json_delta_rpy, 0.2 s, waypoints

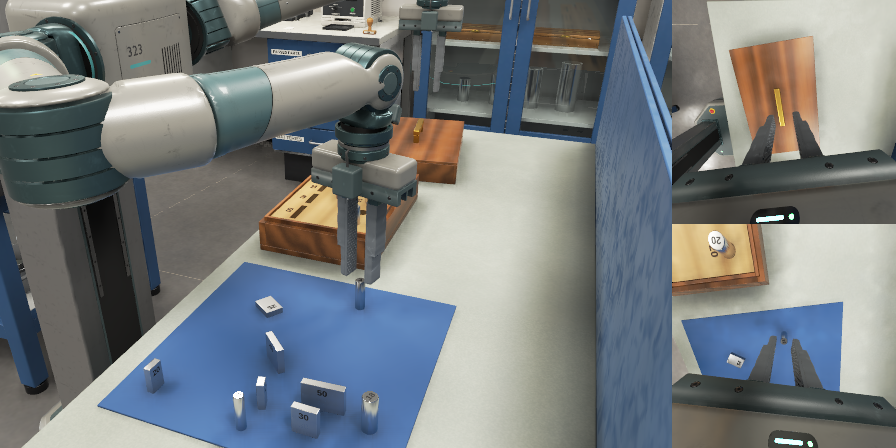R 584 -229 64, 0 0 -100, 96 -28 0, 27. L 531 403 164, 0 0 -100, 99 11 0, 32. Base. Camera 788 -891 484, -30 84 -45, 94 34 0

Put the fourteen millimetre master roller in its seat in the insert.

{"right": {"position": {"x": 0.0, "y": 0.2, "z": -15.8}}, "left": {"position": {"x": 0.2, "y": -0.1, "z": 0.0}}}
